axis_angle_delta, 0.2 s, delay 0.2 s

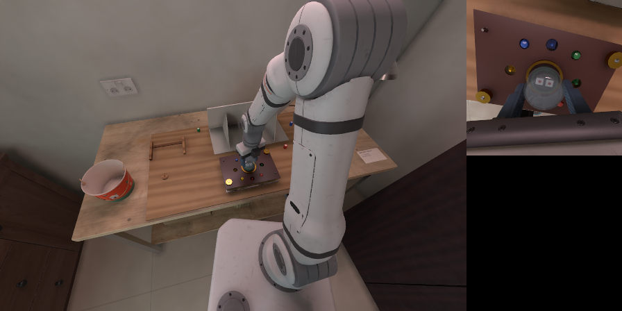R 420 121 925, -2 -2 -100, 58 -82 0, 56. Base. Head 5 54. Camera -3 157 1543, 58 5 -81, 8 -100 0

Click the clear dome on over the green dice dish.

position: 0.0 -0.1 -2.6; gripper: 4.7
base: 0.0 0.0 0.0
head: -0.1 0.0
